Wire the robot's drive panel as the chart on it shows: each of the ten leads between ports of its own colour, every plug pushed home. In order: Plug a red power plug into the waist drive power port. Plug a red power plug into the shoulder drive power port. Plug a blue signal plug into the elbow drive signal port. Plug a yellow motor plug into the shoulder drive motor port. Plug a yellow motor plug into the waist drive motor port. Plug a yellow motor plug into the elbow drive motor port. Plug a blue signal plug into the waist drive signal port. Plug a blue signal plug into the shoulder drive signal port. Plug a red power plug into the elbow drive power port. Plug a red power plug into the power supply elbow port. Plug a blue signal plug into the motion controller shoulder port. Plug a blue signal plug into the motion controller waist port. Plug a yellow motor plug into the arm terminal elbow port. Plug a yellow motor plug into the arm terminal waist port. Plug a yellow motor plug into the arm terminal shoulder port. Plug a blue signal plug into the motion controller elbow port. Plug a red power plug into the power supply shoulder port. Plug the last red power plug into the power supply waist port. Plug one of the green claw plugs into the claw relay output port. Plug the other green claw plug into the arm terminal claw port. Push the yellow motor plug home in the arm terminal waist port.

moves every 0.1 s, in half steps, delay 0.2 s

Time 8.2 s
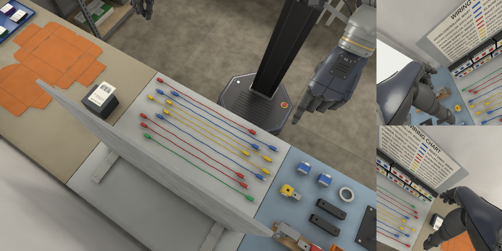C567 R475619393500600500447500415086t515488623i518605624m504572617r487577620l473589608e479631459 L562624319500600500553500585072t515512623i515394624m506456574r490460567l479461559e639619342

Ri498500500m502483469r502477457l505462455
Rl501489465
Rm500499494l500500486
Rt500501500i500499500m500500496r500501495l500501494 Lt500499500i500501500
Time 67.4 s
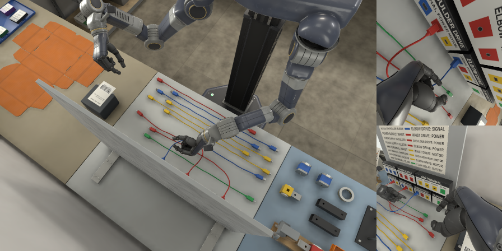C567 R427695394553579468469483407012t515528625i515566626m506544574r490540566l478539560e453718452 L478737334410525535503422563011t515472624i515434625m507458573r490459565l479462558e590734364

L480500532458532494500m500499501
L480498532458532492500m500499501
L480498534458530492500
L482498534458530494500
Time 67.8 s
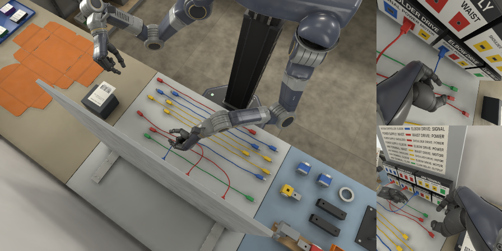C567 R427695394553579468469483407012t515528625i515566626m506544574r490540566l478539560e453718452 L473738341422543545517446582011t515472624i516434625m506457574r490459566l478461559e588733359

L485496541458532494500
L491492552458532494500
L501492571458530494500e492494489
L512496585460530493500e495498497
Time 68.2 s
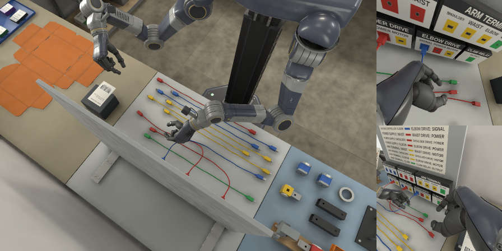C567 R427695394553579468468483407012t515528625i515566626m506544574r490540566l478539560e453718452 L470738350436562545536473589012t515472624i516434625m506456574r490459566l478461559e585731355

L517512590462528493500e500506512
L514528587466526494500e502510522
L509540561479518496500e506512523
L504546534489508498500e510510521
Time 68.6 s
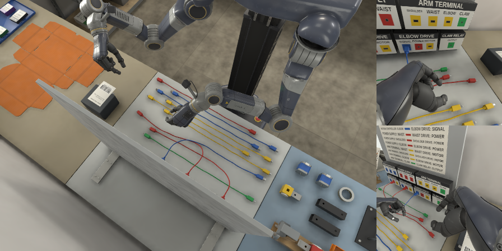C567 R427695394553579468469483407012t515528625i515566626m506544574r490540566l478539560e453718452 L473742369449578536554496584012t515472624i516434625m506456574r490459566l478461559e585732357

L501530514496504501500
hold
L502500500500500500500
hold
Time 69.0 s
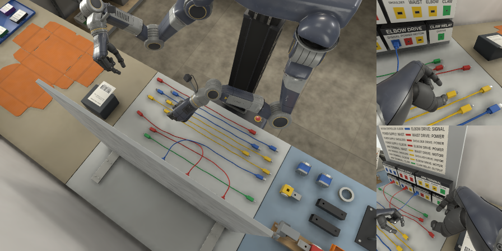C567 R427695394553579468469483407012t515528625i515566626m506544574r490540566l478539560e453718452 L473748373451580535558500582012t515472624i516434625m506456574r490459566l478461559e587733360

L502502500
L497514505
L489530508500498500500
L486534511
L488532510
